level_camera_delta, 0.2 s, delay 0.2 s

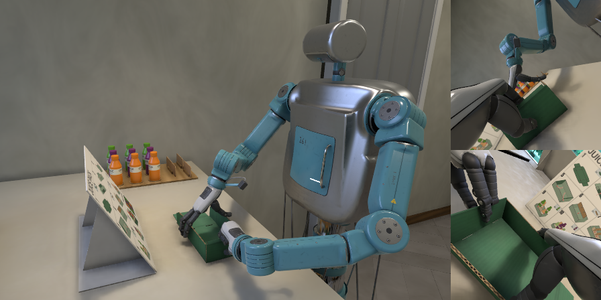R -45 527 929, 12 99 8, -84 15 -52, 96, tips 15 -37 105, 21 129 107, 4 130 108. L 10 518 813, -27 80 53, 36 60 -72, 5, tips 15 -31 124, 16 -58 125, 7 -45 63. Base. Camera 1408, 1 27 96, 100 -2 0

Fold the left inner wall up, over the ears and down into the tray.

R500517502498501504500t502511507i501500500m500500501 L498505501509500504495t504472489i505527486m500500500 B500500500
